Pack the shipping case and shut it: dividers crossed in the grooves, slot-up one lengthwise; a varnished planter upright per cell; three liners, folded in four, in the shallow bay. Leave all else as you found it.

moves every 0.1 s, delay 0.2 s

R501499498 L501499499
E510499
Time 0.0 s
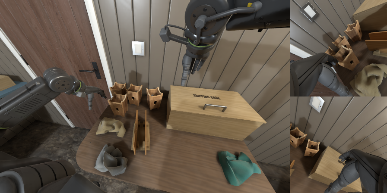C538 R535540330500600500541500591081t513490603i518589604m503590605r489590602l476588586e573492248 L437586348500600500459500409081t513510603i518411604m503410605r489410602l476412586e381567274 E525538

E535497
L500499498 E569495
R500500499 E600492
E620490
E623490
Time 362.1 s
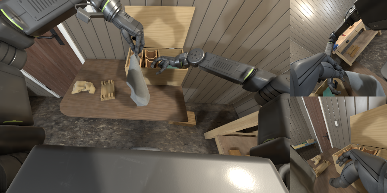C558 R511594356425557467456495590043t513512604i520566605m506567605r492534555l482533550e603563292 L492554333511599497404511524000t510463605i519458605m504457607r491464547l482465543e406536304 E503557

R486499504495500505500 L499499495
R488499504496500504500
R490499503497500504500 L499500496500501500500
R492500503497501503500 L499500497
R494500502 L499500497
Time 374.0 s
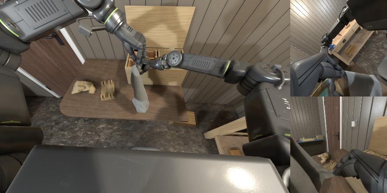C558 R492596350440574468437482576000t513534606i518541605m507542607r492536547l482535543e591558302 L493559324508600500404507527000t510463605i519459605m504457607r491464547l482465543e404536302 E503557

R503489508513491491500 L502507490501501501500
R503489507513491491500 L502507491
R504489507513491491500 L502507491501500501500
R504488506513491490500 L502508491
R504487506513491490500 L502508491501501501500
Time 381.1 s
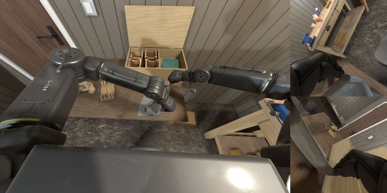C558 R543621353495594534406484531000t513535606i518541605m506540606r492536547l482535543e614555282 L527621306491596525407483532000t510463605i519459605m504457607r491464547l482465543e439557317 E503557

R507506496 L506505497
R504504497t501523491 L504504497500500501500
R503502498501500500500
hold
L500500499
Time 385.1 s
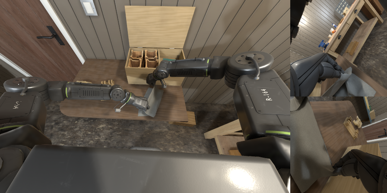C558 R513636362532588534405530512000t514535606i522540605m506540606r492536547l482535543e576555309 L499637314532594511409527531000t510463605i519459605m504457607r491464547l482465543e400572297 E503557

R490517502500498496500 L491516501499500497500
R492514501 L493514501
R495512501500499498500t501523491 L495512500499500498500
R496509500501499498500 L497509500
R498506500 L498506500
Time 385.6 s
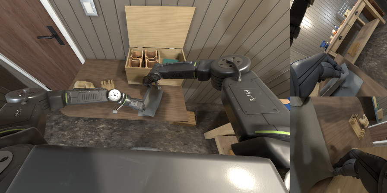C558 R509642363536587534407535510000t514535606i522540605m506540606r492536547l482535543e568560310 L495643314535593510410531531000t510463605i519459605m504457607r491464547l482465543e398579291 E503557

R499504499t501523491m497489494
hold
hold
hold
Ri494490496
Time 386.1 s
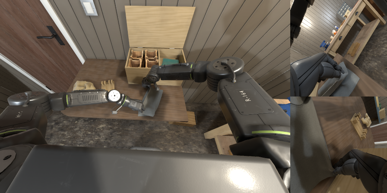C558 R508644364537586535407536510000t514536606i522540605m507540606r492536547l482535543e567561310 L495644315536593510410531531000t510463605i519459605m504457607r491464547l482465543e398581291 E503557

hold
R501500500 L501500499
R501501500i496489495m497490494 L502501499
R501503501500499499500 L503503500
R502505501 L503506501499500500500e505503504
R503507502500499498500i499487494 L504508502
R503509502e494506500 L505509502499500501500
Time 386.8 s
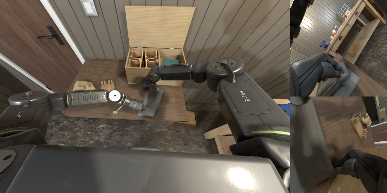C558 R508644364537586535407536509000t514536606i517543606m506539606r492536547l482535543e566562310 L495645315536593510410531531000t510463605i519459605m504457607r491464547l482465543e399581291 E503557

R503509503500499498500e492505500 L505509502499500501500
R503509502 L505509502499500501500
R502507502500499499500 L504508501
R502506501500499499500 L503506501499500501500
hold
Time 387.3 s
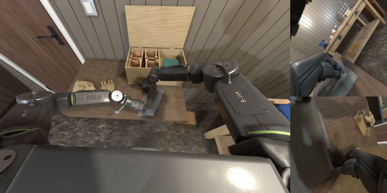C558 R509648366539585536408538508000t515536606i520542605m506539606r492536547l482535543e564564310 L497649316535593508410531531000t510463605i519459605m504457607r491464547l482465543e402583293 E503557

L501501500
L501500499500500500500
L501500499
hold
hold
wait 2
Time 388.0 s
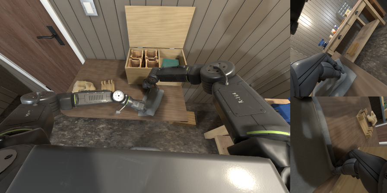C558 R510650366539585536408539507000t515536606i520542605m506539606r492536547l482535543e563565310 L497650317535594507410531530000t510463605i519459605m504457607r491464547l482465543e403584293 E503557

R502499499
L502500499
hold
R502500499
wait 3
Lt505479492m500512493
Lt504487495i499506497m500506495r500500501l500500501
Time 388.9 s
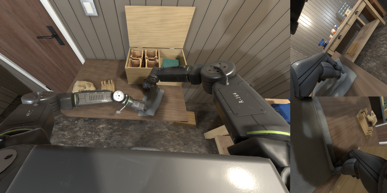C558 R510650366539585536408539507000t515536606i520542605m506539606r492536547l482535543e564565310 L498650317535594507410531530000t510463605i519459605m504457607r491464547l482465543e403584293 E503557

Lt503502499i501494500m501495498r500501505l501502504
Lt503510500i501488501m501486500r500502507l500501505
Lt503516499i500486500m501488498l501502506
Lt502516499i499488499m501491498r500501504
Lt500509499i500495499m500497499
Lt500503500i500499500m500500501l500500501
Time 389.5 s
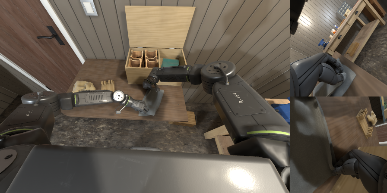C558 R510650366539585536408539507000t515536606i520542605m506539606r492536547l482535543e564565310 L498650317535594507410531530018t513475604i520445605m505444605r491466554l482467549e403584293 E503557

Lt500501501m500501501r500500501
Lt500500501
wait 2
L501499498t500502501i500499500m500499500
L502498497t500505501i500497500m500497500
L502498495t500506500
L503497493
L502497491t501505500i500498500m500498500
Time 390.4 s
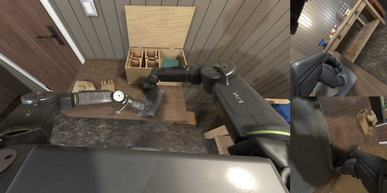C558 R510650366539585536408539507000t515536606i520542605m506539606r492536547l482535543e564565310 L498650316535594507410531530024t512479605i520442605m505442605r491466556l482467550e403584293 E503557

L502497490i500498500m500498500
L502498489t501500500
L501499489t500498500
L501500488
L500500489
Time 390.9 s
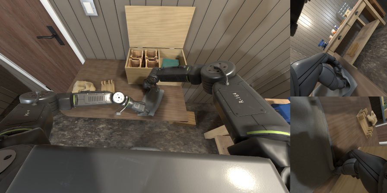C558 R510650366539585536408539507000t515536606i520542605m506539606r492536547l482535543e564565310 L499649313535594507410531530032t513484605i520440605m505440606r491466556l482467550e402583293 E503557

L501499490
L501499491
L501499493
L500500494
hold
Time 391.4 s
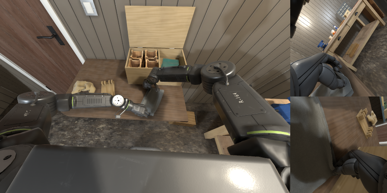C558 R510650366539585536408539507000t515536606i520542605m506539606r492536547l482535543e564565310 L499649309535594507410531530030t512482605i520439605m505439606r491466556l482467550e401582292 E503557

hold
hold
L501499499
hold
hold
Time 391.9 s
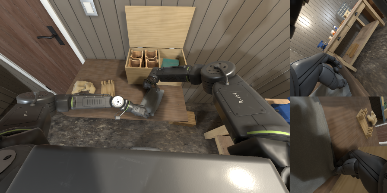C558 R510650366539585536408539507000t515536606i520542605m506539606r492536547l482535543e564565310 L498649308535594507410531530030t513482605i520439605m505439606r491466556l482467550e401582292 E503557

hold
L501499500
L502499500500500499500i500499500m500499500
L502498501
L503498502499500498500t500501500
L504497503499500497500
L505497504499500496500t500502500i500499500m500499500
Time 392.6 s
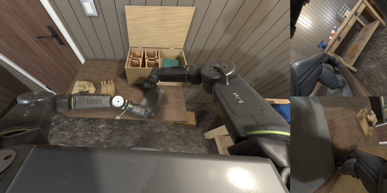C558 R510650366539585536408539507000t515536606i520542605m506539606r492536547l482535543e564565310 L499649309535593507410532530031t513482605i520439605m505439606r491466556l482467550e401583292 E503557

L506497505499500496500
L507496506498500496500t500502500i500498500m500498500
L508496506498500496500
L508497506498500496500
L509498505499500496500
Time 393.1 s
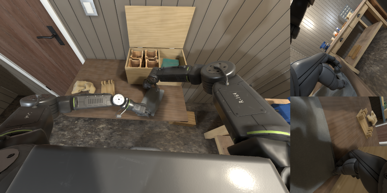C558 R510650366539585536408539507000t515536606i520542605m506539606r492536547l482535543e564565310 L501648311540591505412537530035t512484605i520437605m506437606r491466556l482467550e402586291 E503557

L509499503
L511500502e509502507
L511501502e509500508
L511501502e510501508
L511501501
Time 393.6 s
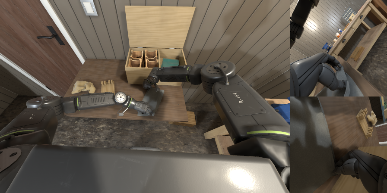C558 R510650366539585536408539507000t515536606i520542605m506539606r492536547l482535543e564565310 L505647313544590503414541529036t512485605i520436605m506436606r491466556l482467550e405588292 E503557

L512501500
L512500499
L512500497
L511500496
L511500496
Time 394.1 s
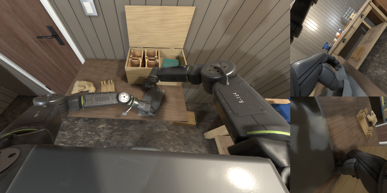C558 R510649366539585536408539507000t515536606i520542605m506539606r492536547l482535543e564565310 L510648313544590503414541529036t512485605i520436605m506436606r491466556l482467550e409589294 E503557

L511499495
L511499494
L510499493
L509499492
L508499491
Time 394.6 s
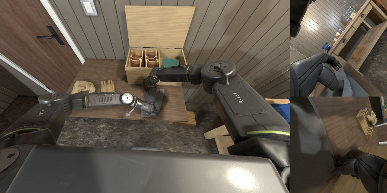C558 R510649366539585536408539507000t515536606i520542605m506539606r492536547l482535543e564565310 L514648312544590503414541529036t512485605i520436605m506436606r491466556l482467550e411589296 E503557

L507499491
L506499489
L505499489
L503499488
L502498488
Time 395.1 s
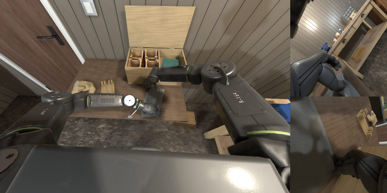C558 R510649366539585536408539507000t515536606i520542605m506539606r492536547l482535543e564565310 L517648308544590504414541529036t512485605i520436605m506436606r491466556l482467550e413589297 E503557

L501498488
L500498490
L500499491
L500499493
L500499494
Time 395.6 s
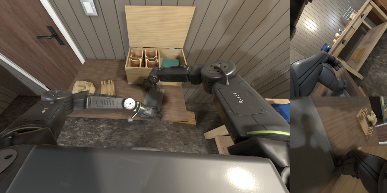C558 R510649366539585536408539507000t515536606i520542605m506539606r492536547l482535543e564565310 L517647304544590504414541529036t512485605i520436605m506436606r491466556l482467550e412588298 E503557

hold
hold
hold
hold
L498498500500500501500
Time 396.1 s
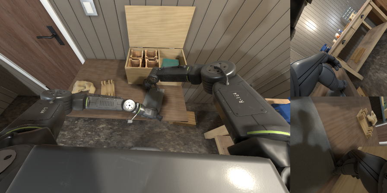C558 R510649366539585536408539507000t515536606i520542605m506539606r492536547l482535543e564565310 L517647303544590503414541529036t512485605i520436605m506436606r491466556l482467550e412587298 E503557

L496496501e498493503
L492493502500501502500
L488490503
L483487504500501502500
L480483506500500503500
L476480508500501504500
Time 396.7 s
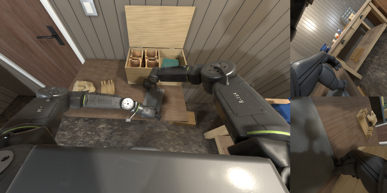C558 R510650366539585536408539507000t515536606i520542605m506539606r492536547l482535543e564565310 L513644304542591503413540530036t512485605i520436605m506436606r491466556l482467550e409583298 E503557

L473477510500501505500t500501500i500499500m500499500
L472474511500500505500
L472471512499499505500t500502500i500498500m500498500e480471496
L475469513499497507500t500503500i500497500m500497500e483468498
L477467513499495508500i500498500m500498500e486465499
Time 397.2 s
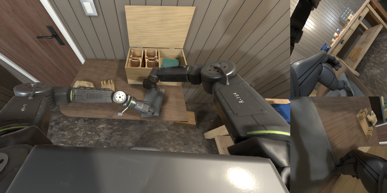C558 R510650366539585536408539507000t515536606i520542605m506539606r492536547l482535543e564565310 L501634309536593503411534529039t512486605i520435605m506435606r491466556l482467550e401574297 E503557

L480466514499494509500t500505500i500496500m500496500e488465499
L481465514500493509500t500502500i500498500m500498500e489465498
L483466514499494508500t501505500i500495500m500495500e492469498
L484467513499494508500t501502500i500498500m500498500
L486470512499494507500t500505500i500495500m500495500
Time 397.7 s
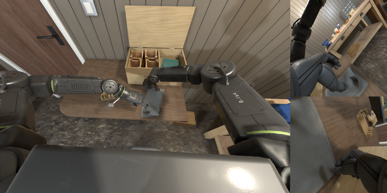C558 R510650366539585536408539507000t515536606i520542605m506539606r492536547l482535543e564565310 L493621315525597505405524522047t512490605i520431605m506431606r491466556l482467550e395559296 E503557

L488474511500495507500t500503500i500498500m500498500
L490479509500496505500t500504500i500496500m500496500
L492483507500497504500
L495487504500498503500t500502500
L497491502i500499500
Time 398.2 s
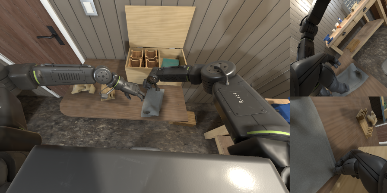C558 R510649366539585536408539507000t515536606i520542605m506539606r492536547l482535543e564565310 L487610320516599505402515515058t513496605i520425605m506425606r491466556l482467550e393551294 E503557

L499495501500499502500
hold
hold
L501499499500500500500
hold
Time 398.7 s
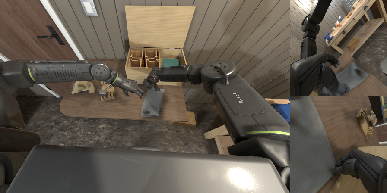C558 R510649366539585536408539507000t515536606i520542605m506539606r492536547l482535543e564565310 L486609320514599505402513514059t513497605i520425605m506425606r491466556l482467550e393549294 E503557

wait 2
L501501499500499500500t500501500
L501501498500497500500t500500499
L501502498499496499500t500499500i500501500
L501502498499495499500t500496500i500503500m500503499r500500499
L501503498499493499500t500499500i500501500m500501499r501500500
L501505498498491499500
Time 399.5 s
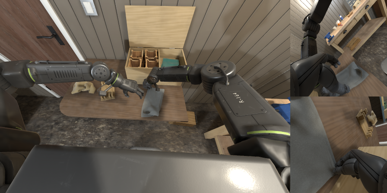C558 R510649366539585536408539507000t515536606i520542605m506539606r492536547l482535543e564565310 L486609320515599505402514511058t513496604i520425605m506425606r491466556l482467550e392550293 E503557

L502506497498489499500t500499500i500501500m499500500
L502507498497487499500t500499500i500501500e500496500
L502508498497485498500t500498500i500502500m500502501r499500500e500495500
L502509497497483498500t500495500i500502500m500503500
L502510497497482498500t500498500i500502500m500502500
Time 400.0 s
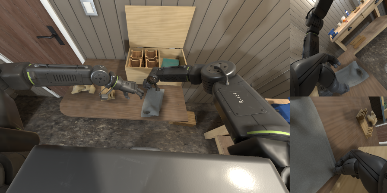C558 R510649366539585536408539507000t515536606i520542605m506539606r492536547l482535543e564565310 L486612320516599504401516496055t513494605i520427605m505427605r492466555l482467550e392548293 E503557

L503510496496481498500t500497500i500502500m500502500
L503510496496480497500t500492500i500505500m500504500r500499498l500500499
L503510496496480497500t500498500i500501500m500501500r500499500l501500500
L503510497496480497500t500494500i500503500m500503500r500500499l500500499
L503511497496480498500t500502500i500501500m500501500r500500501l500500501
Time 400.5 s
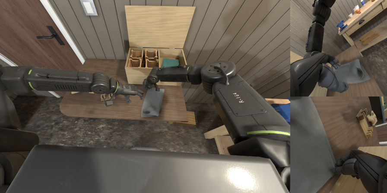C558 R510649366539585536408539507000t515536606i520542605m506539606r492536547l482535543e564565310 L487616319518598503407518469044t513488605i520431605m505431605r491466555l482467550e390553291 E503557

L503511497496480498500t500501500i500502500m500502500
L503511496496480498500r500500501
L503511496497480497500t500499500i500502500m500502500
L503511495497480497500t500496500l500500499
L504512494497480496500t500498500i500502500m500502500
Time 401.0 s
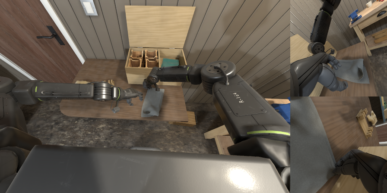C558 R510649366539585536408539507000t515536606i520542605m506539606r492536547l482535543e564565310 L488621318520598502420518443042t513488605i520433605m505433605r491466555l482467550e389564288 E503557

L504514493499482493500t500497500i500502500
L504516492502483489500t500492498i500505499m500505499r500500498l501500499
L504517491504485487500t499500500i500501500m500501500r500501500l501500501
L504518490505485486500t500495500i500503500m500503500r500500499l501500500e500533478
L505518489505486486500t500501501i500501501r500500501l500500501e502533477
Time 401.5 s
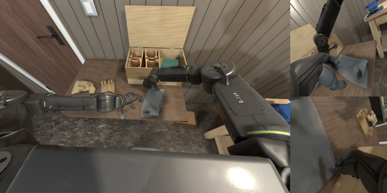C558 R510650366539585536408539507000t515536606i520542605m506539606r492536547l482535543e564565310 L490627316528596507439523424032t513481604i520438605m505437605r492466555l482467549e390577283 E503557

L506518489505486486500t500498500i500501500
L507518489505487486500t501492498i500505499m500505499r500500499l500500499
L507517489505487487500t500498500i500504500m500504500r500500501l501500500
L506516489504488488500t500497500i500503500m500501500r500500499l501500500
L505514490504489489500t499502501m500500501r500500501l500500501
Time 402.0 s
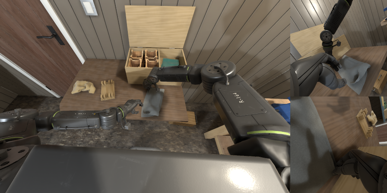C558 R510649366539585536408539507000t515536606i520542605m506539606r492536547l482535543e564565310 L492634312544588520462538416024t513477604i520441605m505441605r492466555l482467550e391591273 E503557

L505512492503490490500t500499500i500501500m500501500
L505511494503492492500t500494498i500504499m500504499r500500499l500500499
L505510496502494494500t500499500i500501500m500501500r500499500l501500500
L505509497502495495500t500502500m500501500r500499500l501500500
L506509499t500504501r500500501l500500501
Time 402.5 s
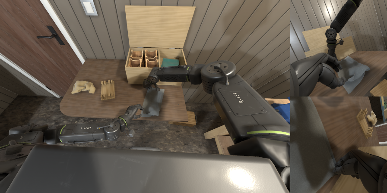C558 R510649366539585536408539507000t515536606i520542605m506539606r492536547l482535543e564565311 L494640310553579531481546414018t513475603i520445605m505444604r492466555l482467550e394600265 E503557

L507510500
L508511502
L509511503
L509511504
L508511504
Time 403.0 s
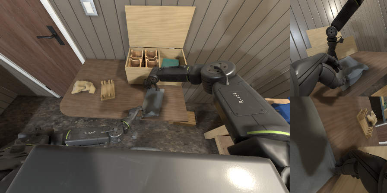C558 R510649366539585536408539507000t515536606i520542605m506539606r492536547l482535543e564565311 L497644310554577534485548414022t513478604i520444605m505444605r492466556l482467550e398604264 E503557

L507510503e509504506
L506508503e507503506
hold
hold
hold
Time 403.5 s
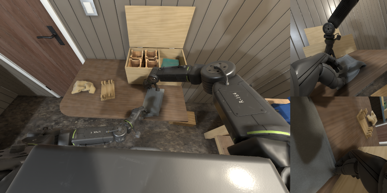C558 R510650366539585536408539507000t515536606i520542605m506539606r492536547l482535543e564565310 L500648312554577534485548413022t513478604i520444605m505444605r492466556l482467550e401606265 E503557

L501500499
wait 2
Lt500495500i500504500m500504500
hold
Li500505500m500504500
Lt500496500i500505500m500504500
Lt500496500i500505500m500504500
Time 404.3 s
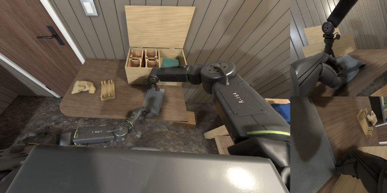C558 R510649366539585536408539507000t515536606i520542605m506539606r492536547l482535543e564565310 L500649312554577534485548413013t513474604i520448605m505447605r492466556l482467550e401607265 E503557

Li500505500m500504500
Lt500496500i500505500m500504500
Lt500496500i500505500m500504500
Lt500496500i500505499m500504500
Lt500496500i500506499m500504500
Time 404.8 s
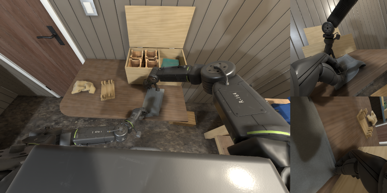C558 R510649366539585536408539507000t515536606i520542605m506539606r492536547l482535543e564565310 L500649312554577534485548413003t513469604i520454606m505453605r492466556l482467550e401607265 E503557

Lt500495500m500505500
Lt500494500i499505499m500506500
Lt500496499m500506499
Lt500491497i498505498m500504497r500500499
Lt501484494i497508497m499508495r500500498l500500498
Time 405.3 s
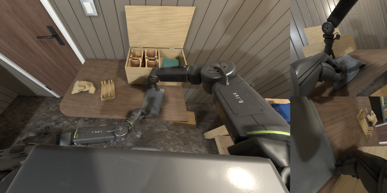C558 R510649366539585536408539507000t515536606i520542605m506539606r492536547l482535543e564565310 L500649312554577534485548413000t513468606i521458606m505456607r492466556l482467550e401607265 E503557

Lt502477492i496510496m499510494r500500497
Lt502476491i496511495m499511494l501500498
Lr500500498l501500498
Lr500500498
Lm497512494r500500498l500500498
Lr500500498l500500498
